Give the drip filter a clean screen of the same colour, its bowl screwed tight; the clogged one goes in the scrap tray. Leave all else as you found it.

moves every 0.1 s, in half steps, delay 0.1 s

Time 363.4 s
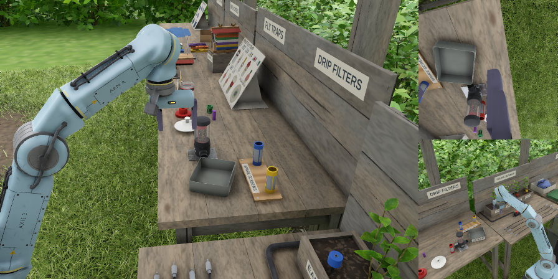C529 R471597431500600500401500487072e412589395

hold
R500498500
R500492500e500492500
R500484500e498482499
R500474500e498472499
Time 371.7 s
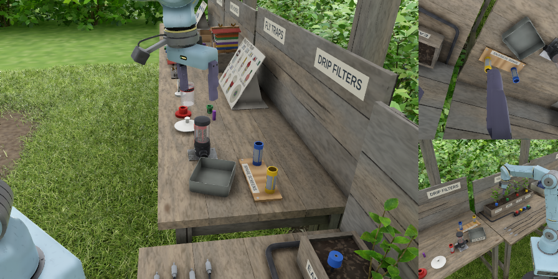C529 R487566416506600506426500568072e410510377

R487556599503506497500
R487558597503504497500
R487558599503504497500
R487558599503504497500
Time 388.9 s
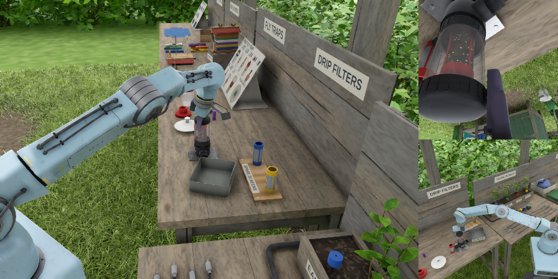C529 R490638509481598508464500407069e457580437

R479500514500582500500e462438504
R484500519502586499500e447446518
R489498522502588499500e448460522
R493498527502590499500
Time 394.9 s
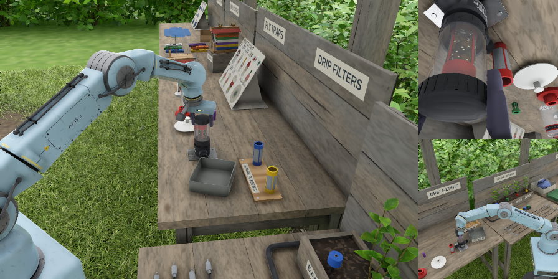C529 R487637518503598521401500513056e440565443

R502500477498408499500
R506500478499408498500
R509500479499412498500e541530483
R511500480499414498500e549542481
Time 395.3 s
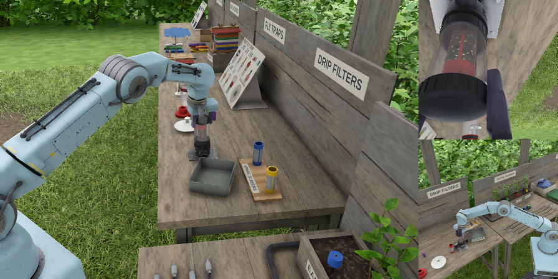C529 R487637513489598518416500446056e448567438

R514498484500416500500e542554489
R517498487500420500500e531562500
R516498490500430500500
R514498492501442502513
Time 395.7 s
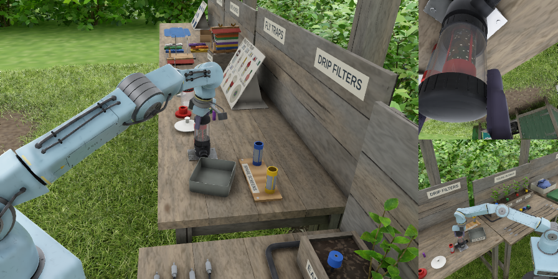C529 R490637510481598507463500407056e457578436

R505498495502482499500
R493500496502528499500
R484500502500560500500e501446473
R478502510500576500500e482436486
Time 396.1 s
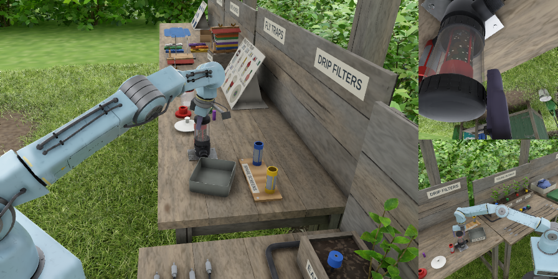C529 R490637509481598508464500407069e457579436

R477500516502584499500e463434502
R484498519502586499500e450446515
R489500522502586499500e452462521
R492500525502588499500e458476522
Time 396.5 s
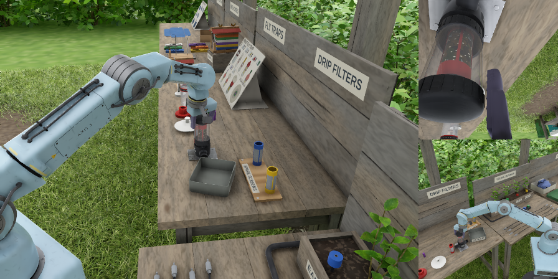C529 R486637512489598518416501446069e450566436

R497498526501590502500e461488523
R501500527501592502500
R504500530500596500500
R510500528500598500500
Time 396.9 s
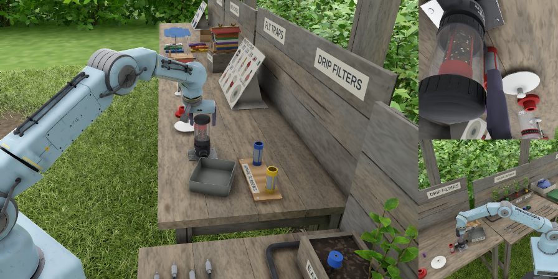C529 R486637518503598521401500513069e441563442

R515500525502598499500
R522502519502600499500
R525500514500600500500
R521502509500584500500
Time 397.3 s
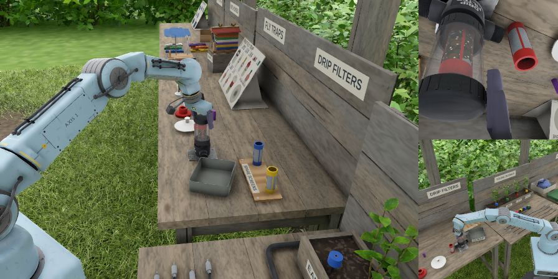C529 R489637523516598514437500578069e434570450

R517502502500562500460
R507500496500518500460
R496500493500472500460
R487498491500434500460
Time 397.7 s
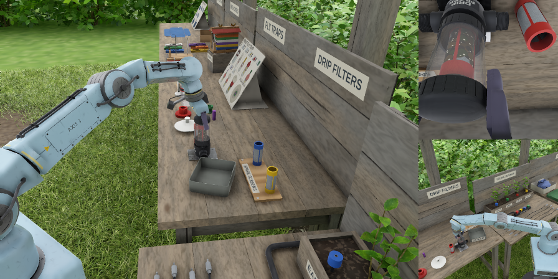C529 R492638523519598509459500591057e434577453

R482498488500412500490
R481498484498402501490
R485498481498400501490
R488498478500402500500
